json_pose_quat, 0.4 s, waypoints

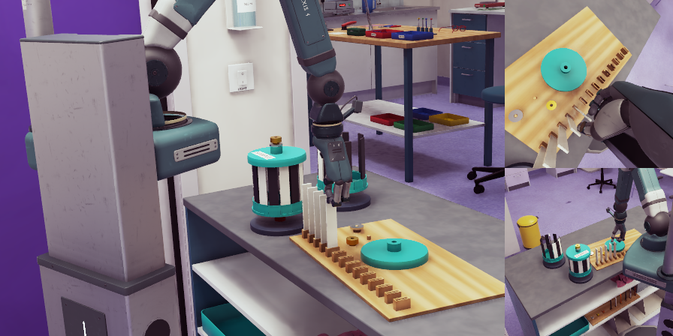R 373 -176 151, 30 52 -80, -40 -69 -60, 6, tips 15 38 124, 21 58 98, 4 60 103. Base. Camera -900 -1119 628, 71 65 -25, 66 -75 -6
{"arm": {"position": [0.373, -0.176, 0.151], "rotation": [0.306, -0.917, 0.244, -0.083], "gripper": 0.006, "thumb": [0.015, 0.038, 0.124], "index": [0.021, 0.058, 0.098], "middle": [0.004, 0.060, 0.103]}, "base": [0.000, 0.000, 0.000]}

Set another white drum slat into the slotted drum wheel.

{"arm": {"position": [0.374, -0.174, 0.115], "rotation": [0.307, -0.916, 0.246, -0.082], "thumb": [0.015, 0.037, 0.124], "middle": [0.004, 0.061, 0.103]}}
